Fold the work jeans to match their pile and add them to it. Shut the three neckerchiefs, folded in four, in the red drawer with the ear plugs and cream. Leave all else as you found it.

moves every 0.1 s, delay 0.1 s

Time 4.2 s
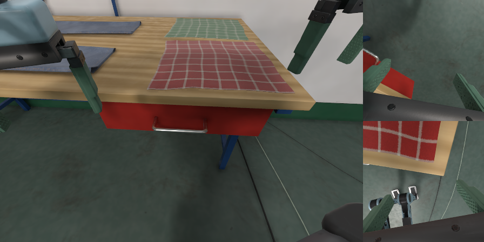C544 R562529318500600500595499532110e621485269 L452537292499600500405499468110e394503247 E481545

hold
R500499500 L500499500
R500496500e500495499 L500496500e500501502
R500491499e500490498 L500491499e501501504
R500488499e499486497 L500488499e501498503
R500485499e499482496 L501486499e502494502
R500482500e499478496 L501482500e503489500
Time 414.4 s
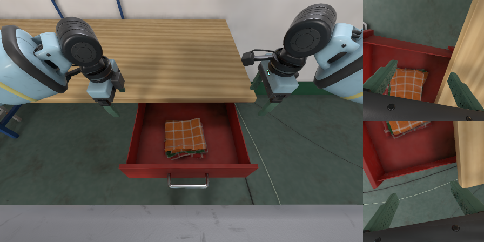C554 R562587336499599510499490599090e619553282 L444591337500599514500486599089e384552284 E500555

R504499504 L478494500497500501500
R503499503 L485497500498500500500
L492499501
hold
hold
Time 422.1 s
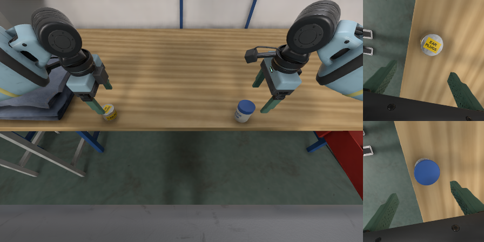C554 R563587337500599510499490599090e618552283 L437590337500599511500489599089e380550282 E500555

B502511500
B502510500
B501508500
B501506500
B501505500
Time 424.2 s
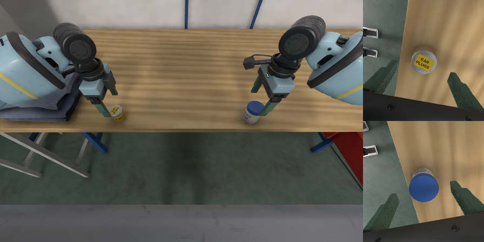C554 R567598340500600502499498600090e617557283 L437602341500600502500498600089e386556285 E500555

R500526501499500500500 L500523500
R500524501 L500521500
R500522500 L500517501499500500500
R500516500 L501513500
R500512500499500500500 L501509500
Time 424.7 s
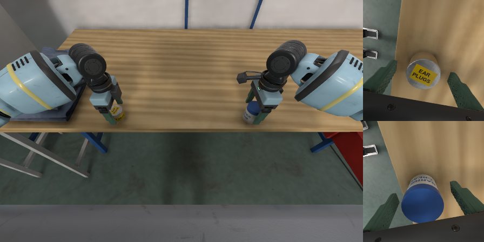C554 R567612340500600500499500600090e616562282 L438613342500600500500500600089e387561284 E500555

R500506500 L500505500
hold
hold
hold
R500500500500500500496 L500500500500500500496
hold
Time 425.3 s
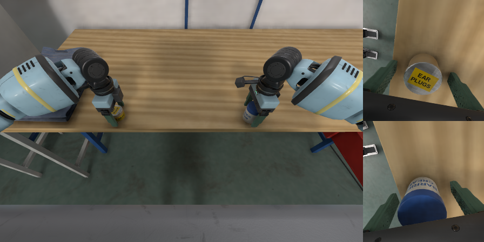C554 R567614340500600500499500600090e616563282 L438615342500600500500500600089e387561284 E500555

R500500500500500500496 L500500500500500500496
L500500500500500500496
R500500500500500500496 L500500500500500500496
L500500500500500500496
R500500500500500500496 L500500500500500500496
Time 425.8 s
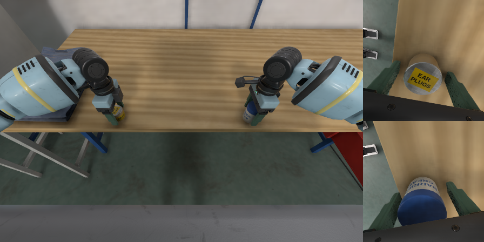C554 R567614340500600500499500600078e616563282 L438615342500600500500500600077e387561284 E500555

L500500500500500500496
R500500500500500500496 L500500500500500500496
L500500500500500500496
R500500500500500500496 L500500500500500500496
L500500500500500500496
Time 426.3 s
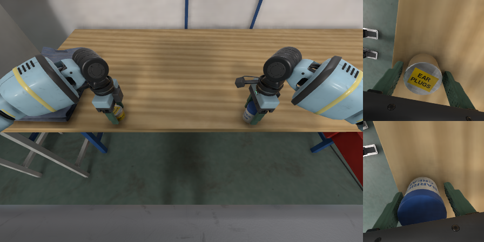C554 R567614340500600500499500600066e616563282 L438615342500600500500500600067e387561284 E500555

R500500500500500500496 L500500500500500500496
L500500500500500500496
R500500500500500500496 L500500500500500500496
L500500500500500500496
R500500500500500500496 L500500500500500500496
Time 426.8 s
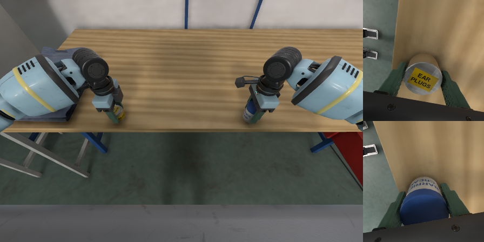C554 R567614340500600500499500600059e616563282 L438615342500600500500500600057e387561284 E500555

L500500500500500500496
R500500500500500500496 L500500500500500500496
hold
L500500500500500500496
hold
L500500500500500500505
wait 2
R500490500 L500491500
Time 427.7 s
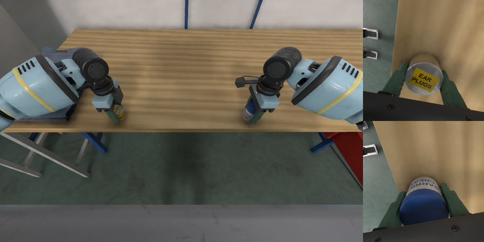C554 R567614340500600500499500600058e616563282 L438615342500600500500500600052e387561284 E500555

R499481500 L502481500
R496476500 L507476499e502486506
R492477499 L513478498e505488507
R487484498 L520485497
R483492497 L526492495
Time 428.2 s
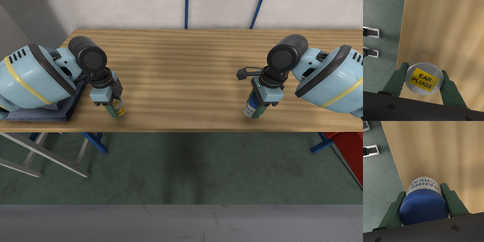C554 R564604340500600500500500600058e615560284 L442605341500600500500500600052e389557287 E500555

R480497496 L529496495500499501500
R481497497e491498508 L530497495
R481498497 L531498494500500500500
R482498497 L529499494
R482499497500499500500 L527499495
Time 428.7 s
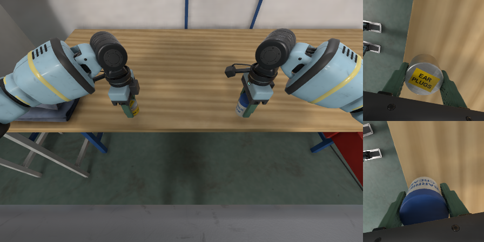C554 R554602338500600500499500600058e609559288 L458603338500600500499500600052e399558293 E500555

R484499497 L524500495
R487499497 L519500496
R492499498 L513500497
R496500499 L507499499
R498500500 L502500500
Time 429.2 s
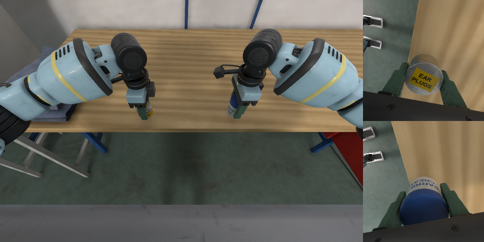C554 R547602337500600500499500600058e606560290 L468603336500600500499500600052e405559295 E500555

hold
hold
hold
B500499500
B500498500
B499496500
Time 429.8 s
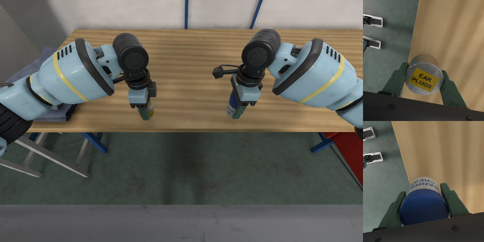C554 R547602337500600500499500600058e606560290 L469603336500600500499500600052e405559295 E500555

B499494500
B498492500
B498491500
B498490500
B498488500
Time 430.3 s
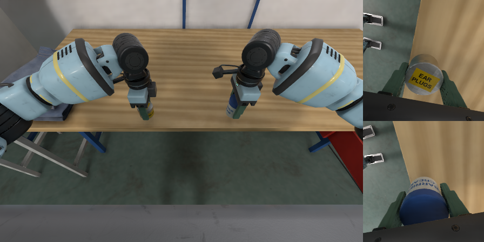C554 R547602337500600500499500600058e606560290 L469603336500600500499500600052e405559295 E500555

B497486500
B497485500
B497483500
B497482500
B496481500
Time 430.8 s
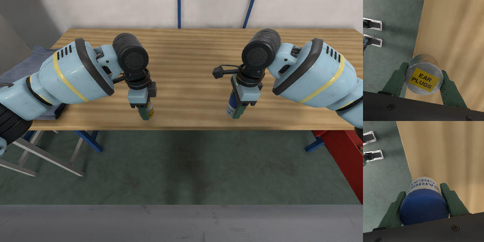C554 R547602337500600500499500600058e606560290 L469603336500600500499500600052e405559295 E500555

B496479500
B496477500
B495476500
B495475500
B495474500
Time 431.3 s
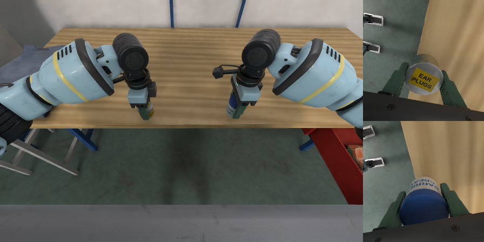C554 R547602337500600500499500600058e606560290 L469603336500600500499500600052e405559295 E500555

B495472500
B494471499
B494469499
B494469500
B494468500
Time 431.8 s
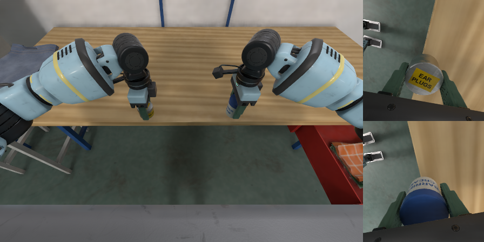C554 R547602337500600500499500600058e606560290 L469603336500600500499500600052e405559295 E500555

B494467500
B494466500
B493465500
B493464500
B493463500
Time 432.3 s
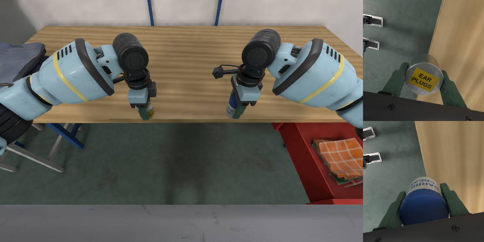C554 R547602337500600500499500600058e606560290 L469603336500600500499500600052e405559295 E500555

B493463500
B493462500
B492461500
B492461500
B492461500
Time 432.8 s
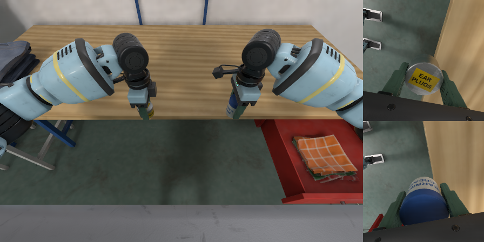C554 R547602337500600500499500600058e606560290 L469603336500600500499500600052e405559295 E500555

B493460500
B493460500
B492460499
B492460499
B492459500
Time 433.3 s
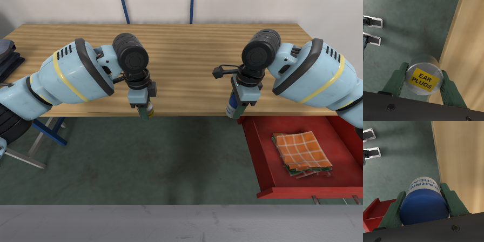C554 R547602337500600500499500600058e606560290 L469603336500600500499500600052e405559295 E500555

B492459500
B492460500
B492459500
B492459500
B493460500
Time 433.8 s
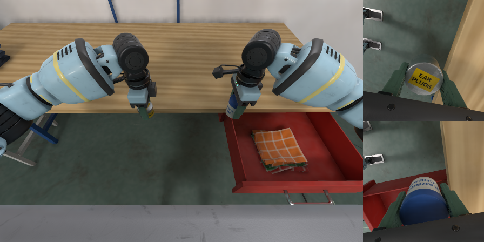C554 R547602337500600500499500600058e606560290 L469603336500600500499500600052e405559295 E500555

B493461500
B492461500
B492461500
B493461500
B493462500
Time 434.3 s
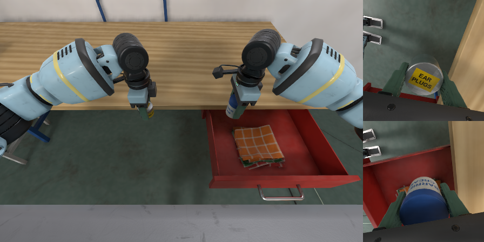C554 R547602337500600500499500600058e606560291 L469603336500600500499500600052e405559296 E500555

B493462500
B493463499
B493464499
B493465500
B493466500
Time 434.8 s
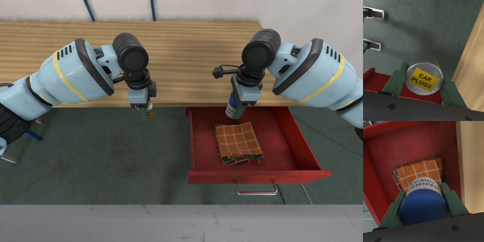C554 R547602337500600500499500600058e606560290 L469603336500600500499500600052e405559295 E500555

B494467500
B494468500
B494468500
B494469500
B494471500
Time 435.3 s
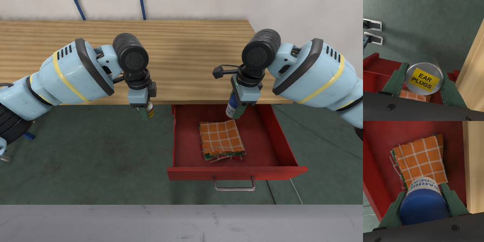C554 R547602337500600500499500600058e606560290 L469603336500600500499500600052e405559295 E500555

B494472500
B495474500
B495475500
B496476500
B496477500
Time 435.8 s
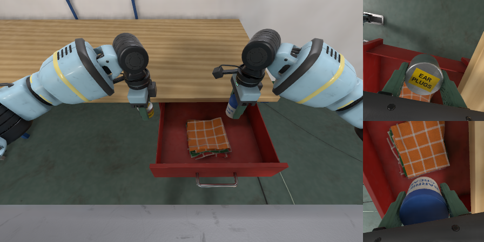C554 R547602337500600500499500600058e606560290 L469603336500600500499500600052e405559295 E500555

B496478500
B496480500
B496481500
B497483500
B497485500
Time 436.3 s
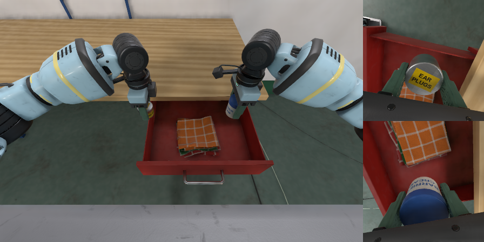C554 R547602337500600500499500600058e606560290 L469603336500600500499500600052e405559295 E500555

B497487500
B498488500
B498489500
B498490500
B498492500
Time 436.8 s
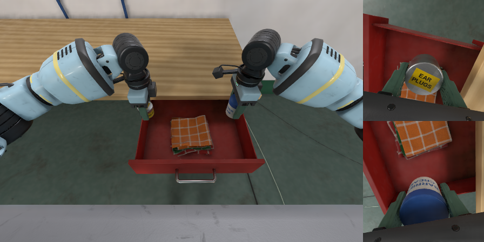C554 R547602337500600500499500600058e606560290 L469603336500600500499500600052e405559295 E500555

B499494500
B499496500
B500498500
hold
hold
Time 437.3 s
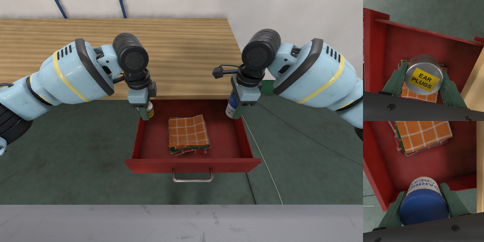C554 R547602337500600500499500600058e606560290 L469603336500600500499500600052e405559295 E500555

hold
hold
R500509500 L500509500
R500519500 L500520500
R500530500 L501530500
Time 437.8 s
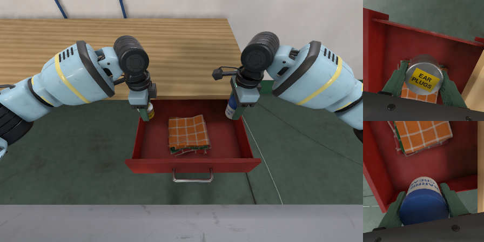C554 R547606337500600499499501600058e606562290 L469608336500600500499500600052e405561295 E500555

R500535501 L501536501
R500538501 L501539500
R501539501 L500539500
R501539500 L500538501
R500538500501501500500 L501539501
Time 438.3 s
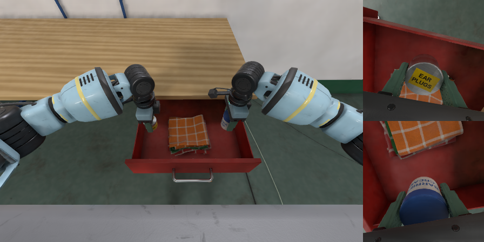C554 R547627338500600499499501600058e604571287 L469628337500600500499500600052e407571292 E500555

R500538501 L501539500e506514496
R500537501 L501537500e506513496
R500530500 L500530500e505511496
R500522500 L500522500
R500515500 L500515500
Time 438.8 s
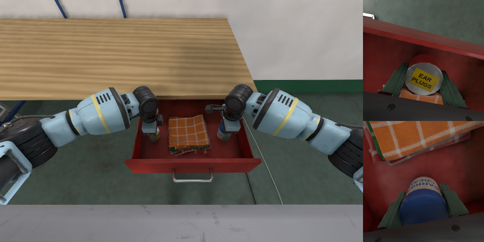C554 R547645338500600500499500600058e601578285 L469646337500600500499500600052e411577290 E500555

R500510500 L501511500
R500507500 L500508500
R500504500 L500504500
hold
R500500500 L500500500
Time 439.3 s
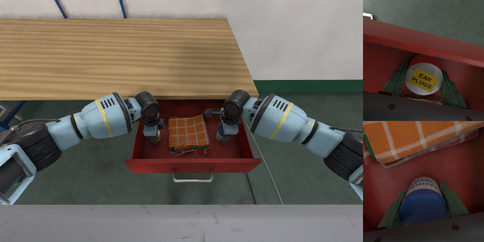C554 R547649338500600500499500600058e600580284 L469650337500600500499500600052e412579290 E500555

hold
hold
R500501500 L500502500
R500503500 L500503500
L500503500
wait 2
R500501500500500500532 L500501500500500500533
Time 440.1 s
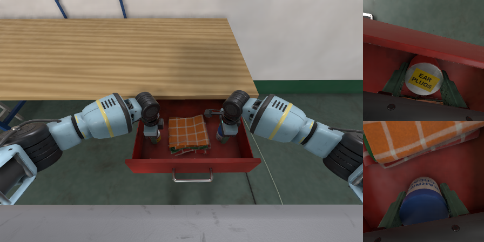C554 R547650338500600500499500600058e600580284 L469651337500600500499500600052e412579290 E500555

R500500500
L500500500
hold
hold
hold
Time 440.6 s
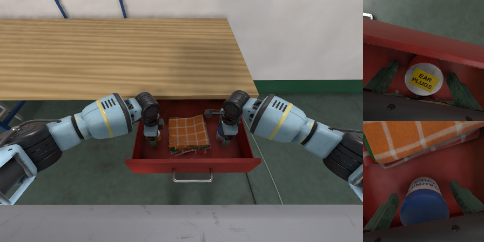C554 R547649338500600500499500600090e600580284 L469651337500600500499500600085e412579290 E500555

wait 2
R500491500e503493502 L500491500
R500481500 L500481500
R500474500 L500473500
R500473499 L500471499
R501470500 L500468500
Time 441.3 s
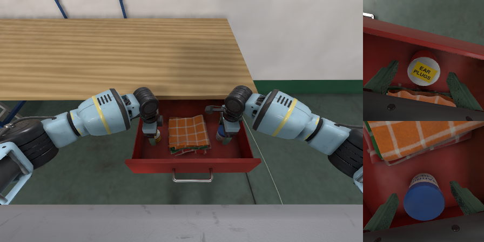C554 R547641338500600500499500600090e603576286 L469642337500600500499500600085e409575291 E500555

R501469500 L500468501
R500466500 L500465501
R500467500 L500465500
R500479500 L500478500
R500493500 L500493499
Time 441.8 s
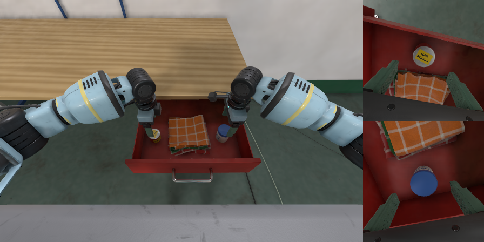C554 R547624338500600500499500600090e605570287 L469624337500600500499500600085e407569293 E500555

L500500500
hold
hold
hold
R499490498501500500496 L499491500e497493502
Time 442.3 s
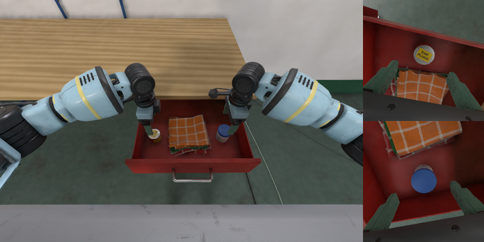C554 R547623338500600500499500600090e605570287 L469623337500600500499500600085e407569293 E500555

R497479496502500500500 L497481499e494488503
R493472489503500500496e506488501 L493472496
R487473481503500500500 L488467493
R482482474505500500496 L485468492
R478494469506500500500 L484474492
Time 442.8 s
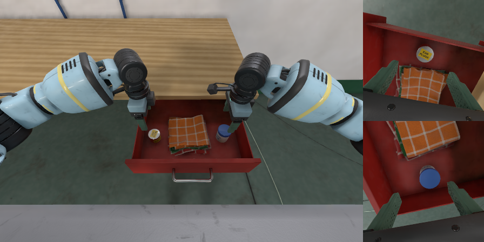C554 R542611330500600507499493600078e607566287 L465609335500600500499500600085e401561293 E500555

R476499469505500500496 L485481493
R474501469504500500500 L486486493
R473501468504500500496 L486489493
R473501468504500500500 L486489493
R474501468504500500496e484504508 L486489493
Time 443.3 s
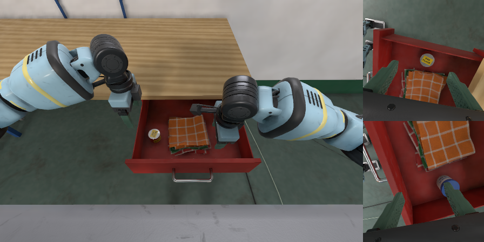C554 R528611312500599516499484599070e601571289 L457600330500600500499500600085e393558289 E500555

R476501468505500501500e484496511 L486490493
R479502467506500501496e483495511 L484490493
R482503467507500500500e481493512 L484490492
R487507471512500500496e480490512 L485491493
R492513476516500500500e480499508 L487492493
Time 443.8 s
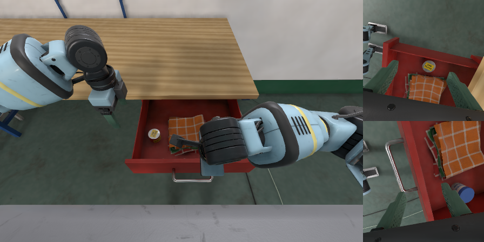C554 R517613295500595531500469595058e591567295 L448595326500600500499500600085e386555285 E500555

R495519479517500500496e479518499 L488493494
R495524480517500500500e478528495 L488493495
R495528483517500500496 L489494495
R496531484517500501500 L490495494
R497529488515500501496 L491497496
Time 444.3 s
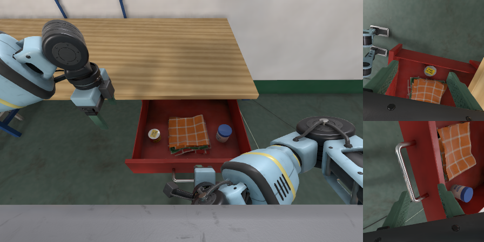C554 R514627285500580560499440580050e579580293 L442591323500600500499500600085e381553281 E500555

R498526491512500500500 L493498497
R499520494509500500496 L495499498
R500514496506500500500 L497499498
R500507499
R500502500 L500500500
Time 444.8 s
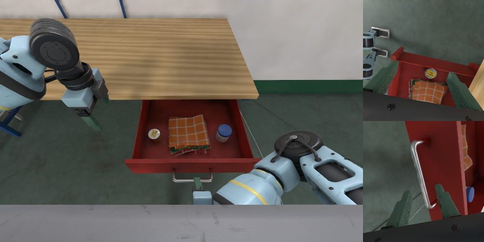C554 R514636282499569572499428569042e574587289 L440591322500600500499500600085e379553279 E500555

hold
hold
R500504505502500500500
R500509510503500500500e499497502
R500511513504500500500
R499512514504500500500
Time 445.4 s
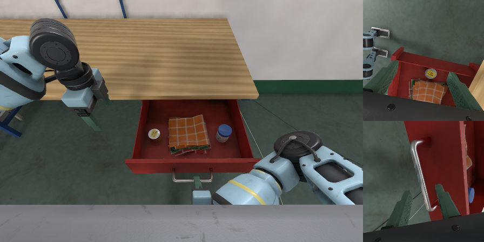C554 R514639285499567574499426567042e574586290 L440591322500600500499500600085e379553279 E500555

R500513514504500500500
R500513513504500500500
R500509510
R500506507502500500500
R500503504
